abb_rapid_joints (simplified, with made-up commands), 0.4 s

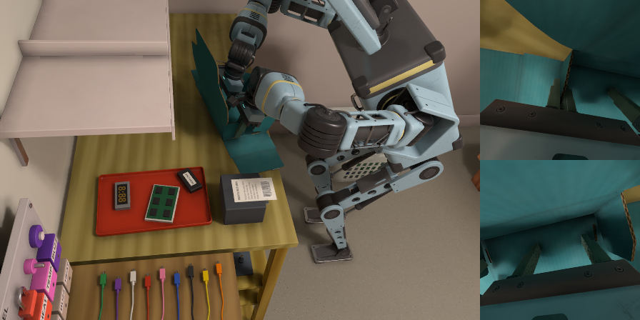R joints 137 21 -105 95 -94 70 -120, 578 -54 17, 27 7 -96, 26 -97 0, 80. L joints 143 26 -108 109 -97 77 -82, 533 99 29, 31 8 -95, 25 -97 0, 3. Torso joints 275. Base. Camera 690 1018 936, -13 -66 -74, -99 9 9
T_ROB_R: MoveAbsJ [137.1,21.4,-105.0,95.3,-93.8,70.1,-119.9], v10, fine, tool0;
T_ROB_R: g_MoveTo 79.6;
T_ROB_L: MoveAbsJ [142.7,25.8,-108.2,108.8,-97.0,77.1,-82.2], v10, fine, tool0;
T_ROB_L: g_MoveTo 2.9;
Set_torso [275.4];
Set_base [0.0,0.0,0.0];

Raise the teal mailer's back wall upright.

T_ROB_R: MoveAbsJ [136.1,20.7,-105.8,94.1,-94.1,69.9,-120.2], v20, fine, tool0;
T_ROB_R: g_MoveTo 80.0;
T_ROB_L: MoveAbsJ [139.3,25.9,-108.3,103.2,-94.6,75.1,-88.0], v60, fine, tool0;
T_ROB_L: g_MoveTo 0.0;
Set_base [0.2,0.0,0.0];
